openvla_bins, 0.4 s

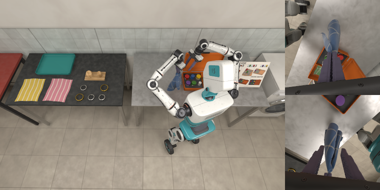R 421 -259 1448, -29 60 75, 50 76 -42, 48. L 325 -216 1415, 21 36 91, -59 -70 41, 2. Base. Camera 1530, -1 -48 -87

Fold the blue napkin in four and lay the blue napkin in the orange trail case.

165 124 156 112 103 154 128 123 111 107 113 94 92 9 128 128 128
